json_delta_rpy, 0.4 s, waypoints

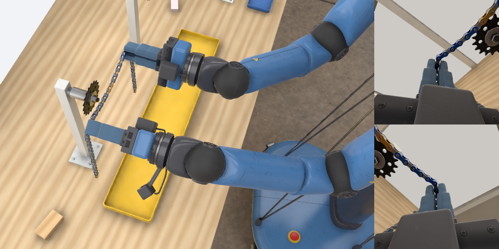R 670 70 394, 98 -19 0, -8 -43 90, 8. L 706 262 393, 98 -19 0, -8 -43 -90, 8. Camera 515 649 1157, 2 -48 -88, -99 -12 5

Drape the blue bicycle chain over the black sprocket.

{"right": {"position": {"x": 0.1, "y": -0.3, "z": -0.2}, "rotation": {"roll": 0.0, "pitch": -0.1, "yaw": 0.1}, "grip": 0.00}, "left": {"position": {"x": 0.2, "y": 0.1, "z": 0.2}, "rotation": {"roll": 0.0, "pitch": 0.0, "yaw": 0.2}, "grip": 0.00}}
